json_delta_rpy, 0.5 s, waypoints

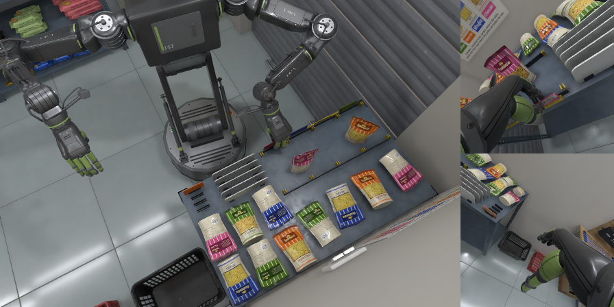R 401 -380 244, -1 1 -100, 98 19 -1, 96, tips 15 -12 123, 21 106 124, 4 106 125, -13 107 122, -28 104 102. L 461 235 32, 4 3 -100, -97 -23 -4, 11, tips 15 -34 124, 25 -60 126, 7 -59 125, -10 -41 61, -22 -40 55. Base. Camera 919 -42 1170, -38 8 -92, 30 95 -4

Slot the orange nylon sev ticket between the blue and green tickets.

{"right": {"position": {"x": 0.2, "y": 0.1, "z": 0.0}, "thumb": {"thumb_x": -0.1, "thumb_y": 0.1, "thumb_z": 0.0}, "index": {"index_x": 0.0, "index_y": -0.1, "index_z": 0.0}, "middle": {"middle_x": 0.0, "middle_y": -0.1, "middle_z": 0.0}, "ring": {"ring_x": 0.0, "ring_y": -0.1, "ring_z": 0.0}, "little": {"little_x": 0.0, "little_y": -0.1, "little_z": 0.0}}, "left": {"position": {"x": 0.2, "y": -1.2, "z": 17.9}, "rotation": {"roll": 0.1, "pitch": 0.0, "yaw": 0.0}, "grip": 0.14, "thumb": {"thumb_x": -0.2, "thumb_y": 0.9, "thumb_z": 0.0}, "index": {"index_x": -1.0, "index_y": -0.7, "index_z": -1.1}, "middle": {"middle_x": 0.0, "middle_y": -2.3, "middle_z": 0.4}, "ring": {"ring_x": 0.1, "ring_y": 0.6, "ring_z": 4.0}, "little": {"little_x": 0.6, "little_y": 0.9, "little_z": 3.1}}, "base": {"forward": 0.0, "left": -0.2, "turn_left": 0.0}}
